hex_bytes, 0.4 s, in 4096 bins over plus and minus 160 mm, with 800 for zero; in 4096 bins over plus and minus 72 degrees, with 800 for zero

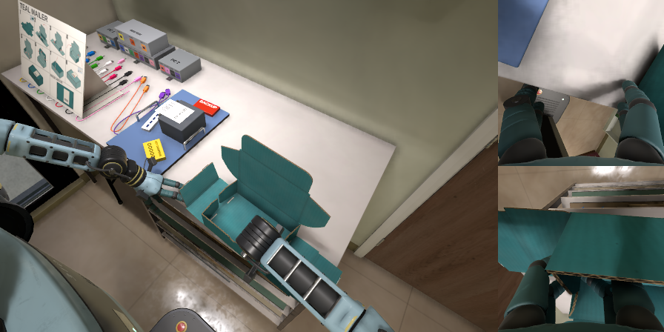R 97 699 250, 28 93 22, -79 10 60, 0, tips 18 -8 129, 19 4 127, -19 3 129, -19 -10 130. L -215 741 423, 54 84 -2, 84 -54 -4, 112, tips 18 66 131, 19 -66 131, -19 -66 131, -19 66 131. Base. Camera 1591, 3 80 61, 100 -3 0

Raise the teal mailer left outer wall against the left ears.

800800800800800800FFF8008008008008008008008008008008008007DC8C671C884802800000800800800800800800800800800800800800800800800
